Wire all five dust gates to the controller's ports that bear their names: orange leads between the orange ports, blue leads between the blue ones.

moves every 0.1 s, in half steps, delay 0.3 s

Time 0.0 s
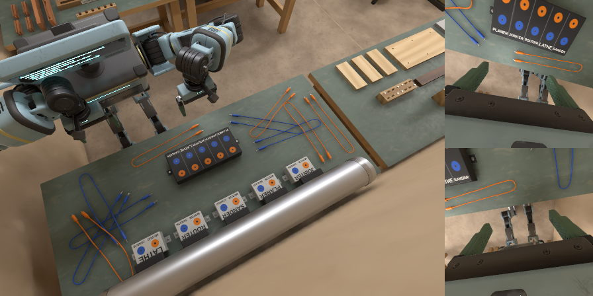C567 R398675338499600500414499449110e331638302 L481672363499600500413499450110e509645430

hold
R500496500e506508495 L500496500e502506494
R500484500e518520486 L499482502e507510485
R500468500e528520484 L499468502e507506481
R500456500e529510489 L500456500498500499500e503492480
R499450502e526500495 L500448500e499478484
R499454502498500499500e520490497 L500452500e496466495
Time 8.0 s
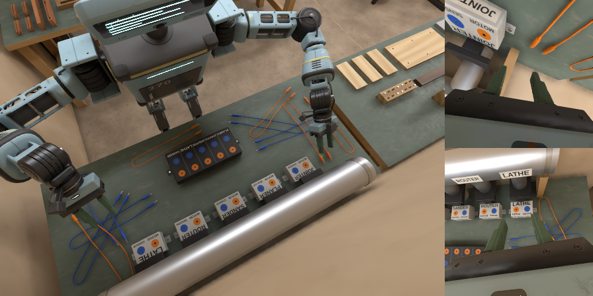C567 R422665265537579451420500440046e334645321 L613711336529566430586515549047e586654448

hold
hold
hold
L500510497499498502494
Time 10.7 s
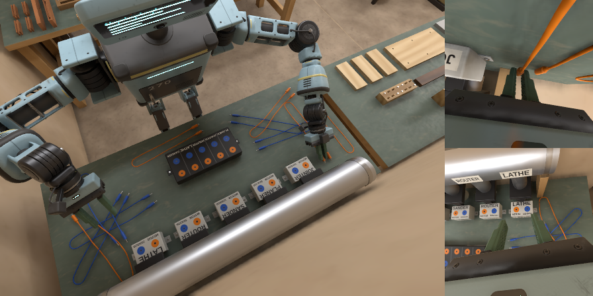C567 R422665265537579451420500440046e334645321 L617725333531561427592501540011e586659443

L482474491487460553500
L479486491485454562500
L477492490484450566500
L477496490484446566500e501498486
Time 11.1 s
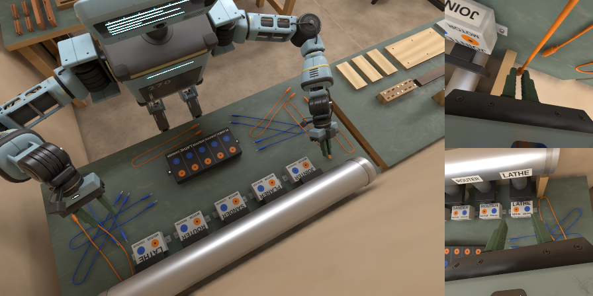C567 R422665265537579451420500440046e334645321 L615715332530563428584519551011e586656445

L475496490486444567500
L475494490487444566500
L476496492490444565500
L477494490490442565500
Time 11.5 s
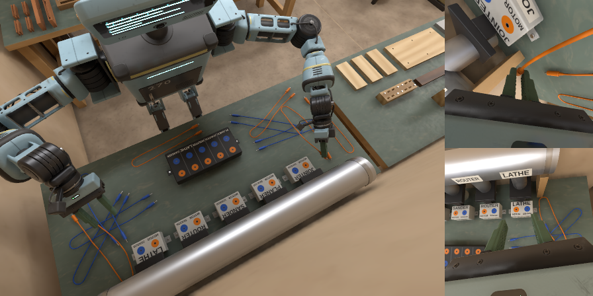C567 R422665265537579451420500440046e334645321 L610713330524568430541558570011e586656443

L477494490490440565500
L476494492491440564500
L476494492494440564500
L475494490495438562500e501496483
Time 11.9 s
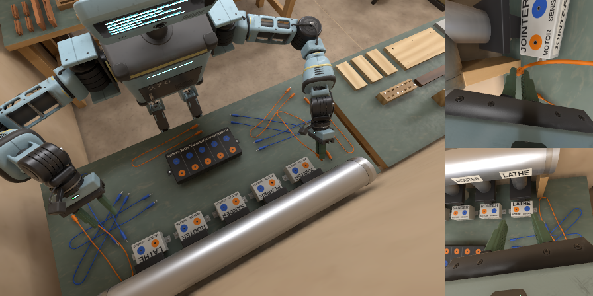C567 R422665265537579451420500440046e334645321 L604711328517573434469568566011e586657440

L475496490496438560500
L476496492498440559500
L478502493499442557500
L481510495499452547500
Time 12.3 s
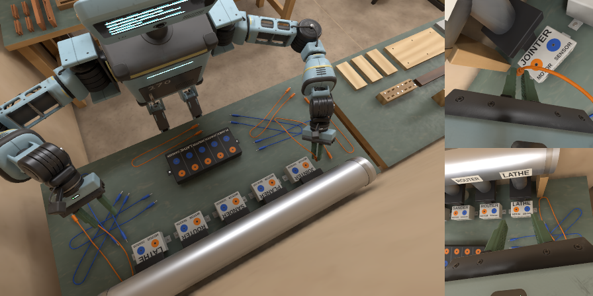C567 R422665265537579451420500440046e334645321 L600710326512576436422547542011e586658438

L485516496500464533500
L491518498500478520500
L496516499500490510500
L500510500500496503500
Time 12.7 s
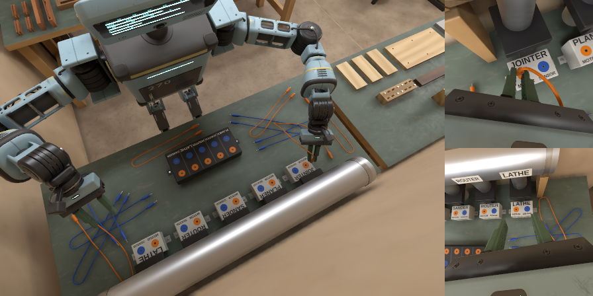C567 R422665265537579451420500440046e334645321 L595711325506579439401510503011e586659435

hold
L500500500500500500500
hold
hold
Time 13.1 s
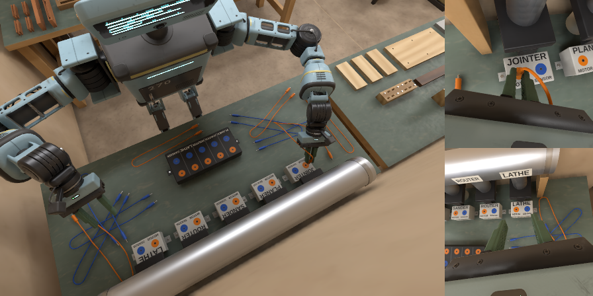C567 R422665265537579451420500440046e334645321 L594714324505580440400500492011e586660434

L498502499
L497506498
L495510496499500502500
L496512499
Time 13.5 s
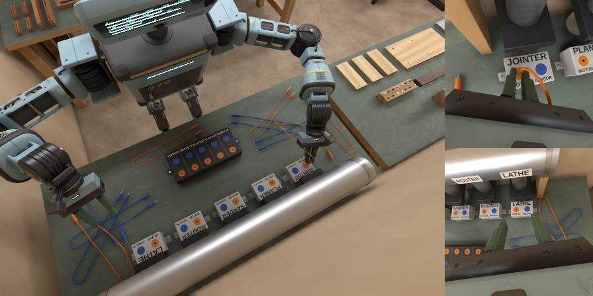C567 R422665265537579451420500440046e334645321 L594714324505580440400500492011e586660434

L497512500
L500514500
L500512500
L500512500
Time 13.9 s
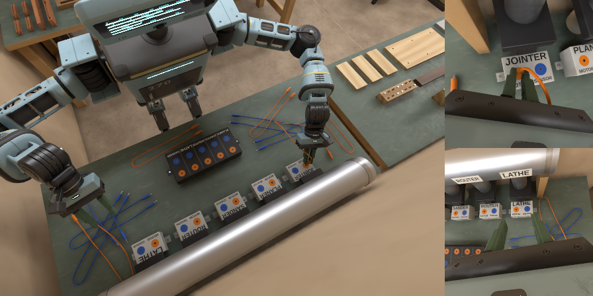C567 R422665265537579451420500440046e334645321 L593716324504580440400500492011e586661434

hold
hold
hold
hold
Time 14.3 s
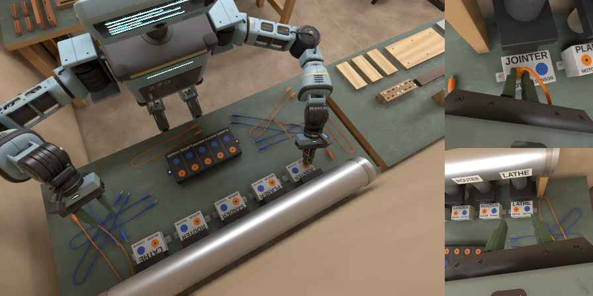C567 R422665265537579451420500440046e334645321 L593717324505579439400500492011e586661434

R501500498 L499516502
L500524500
L500530500
L500532500503502500500
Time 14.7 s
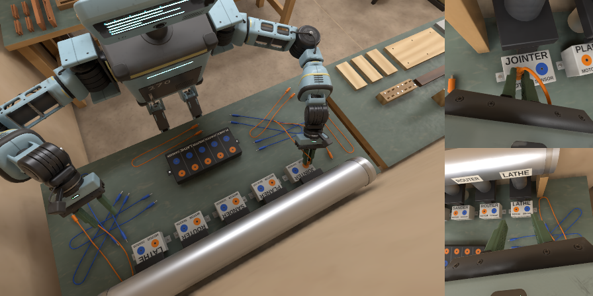C567 R422665265537579451420500440046e334645321 L593717324505579439400500492011e586662434

L500522500
L499518502504500501500
L499508502
L499498502e501490496
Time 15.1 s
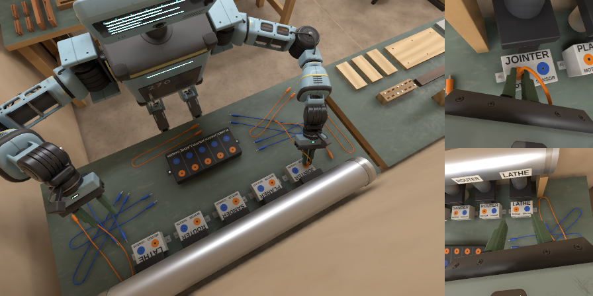C567 R422665265537579451420500440046e334645321 L593719324505578438400500493011e586662434

L499496502
hold
hold
hold
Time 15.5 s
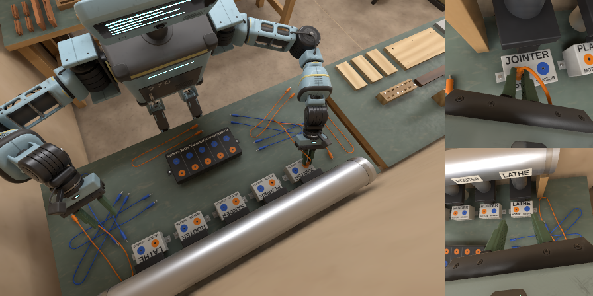C567 R422665265537579451420500440046e334645321 L593719324504579439400500493011e586662434

L500498500500500500515
L500500500500500500516
hold
L500500500
L501492506
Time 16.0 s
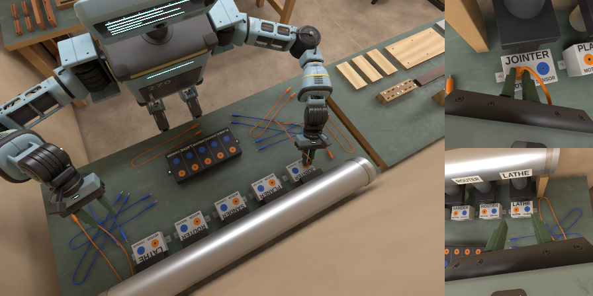C567 R422665265537579451420500440046e334645321 L593719324505579439400500492021e586661433

L499482512
L498464519
L497446523502500501503
L494430521501496508500
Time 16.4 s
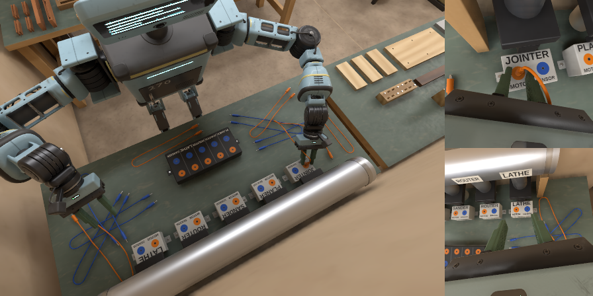C567 R422665265537579451420500440046e334645321 L593717325505579439400500492027e586660435

L485424516502488517503
L472438516506476535500
L459456517511466551505
L448480518515458562500
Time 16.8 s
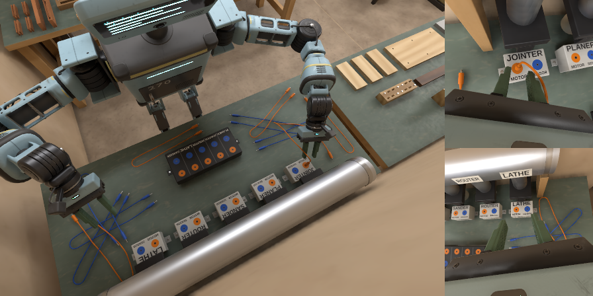C567 R422665265537579451420500440046e334645321 L592707328503579439400498491030e586657439

L443498522520452569505e500494503
L440516525525450570500
L440524525527450569503
L440532525533452568500
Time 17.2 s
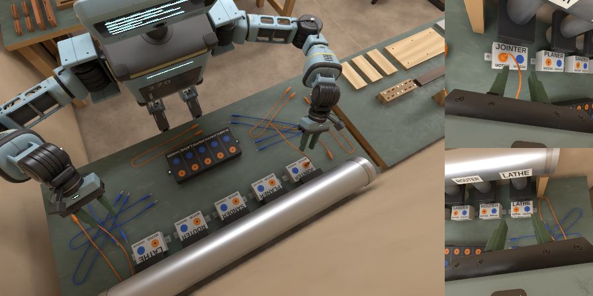C567 R422665265537579451420500440046e334645321 L584697332489582444412466467038e587655440

L443532524537452567500
L443532524541452565500
L442534526544454561500
L444534527548456559500e500510497
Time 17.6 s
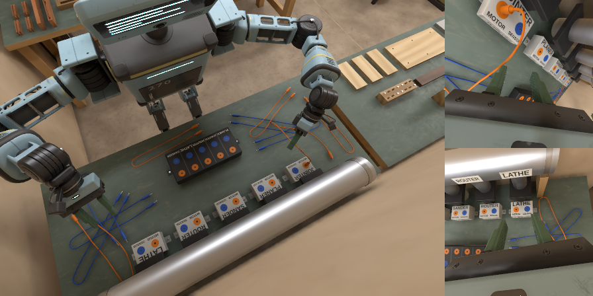C567 R422665265537579451420500440046e334645321 L571701338464581453457441432046e586656441

Re500494500 L448534525552458558500
L456532521548464549500
L463534519541472542500
L475528513528482526500
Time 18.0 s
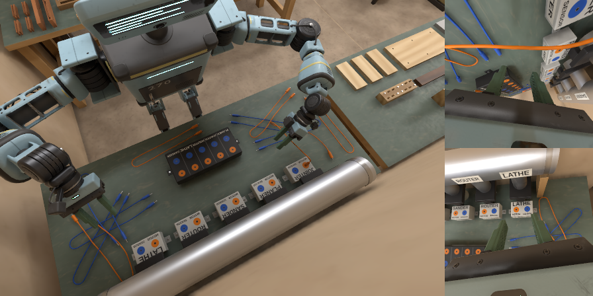C567 R422665265537579451420500440046e334645321 L558709343442573463510461409046e586659441

L487520507516490515500
L495510504
hold
hold
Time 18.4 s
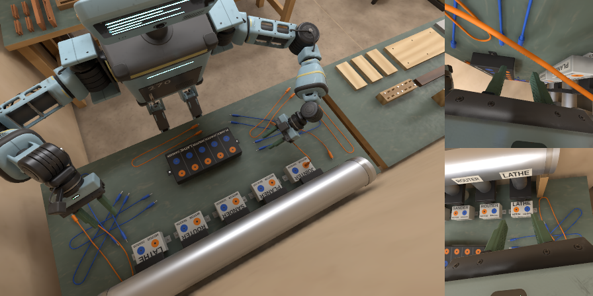C567 R422665265537579451420500440046e333644321 L550715347428563469537496407046e586662439

L498512499500500500494
L496524499500500500484
L494540498500498500500
L495552496498498499497
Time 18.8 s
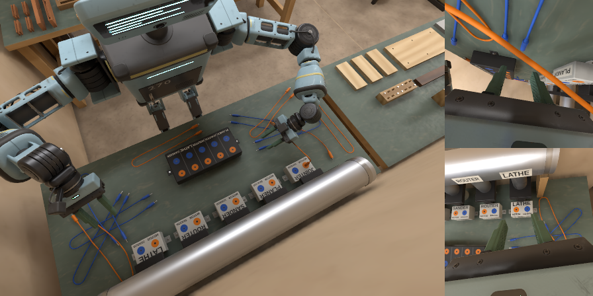C567 R422665265537579451420500440046e333644321 L550716347427561470538500408046e586663439

L497550498
L500542500
L500528500500498500500
L499514502
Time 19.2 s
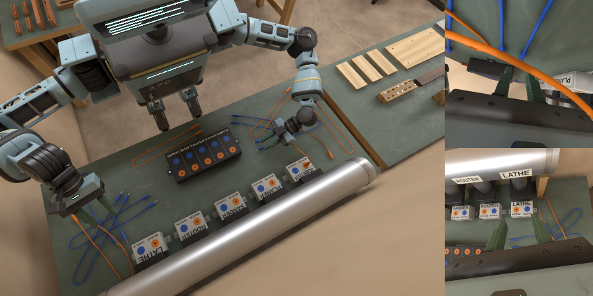C567 R422665265537579451420500440046e333644321 L549725347427561469539500408028e585666437

L500506500
hold
hold
L500504500501500498472
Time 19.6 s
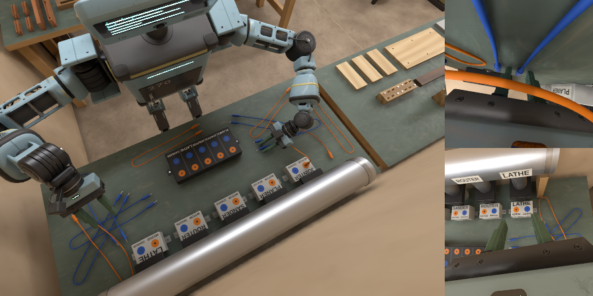C567 R422665265537579451420500440046e333644321 L549731347428561468540499408028e585669436

hold
L500504500
hold
hold
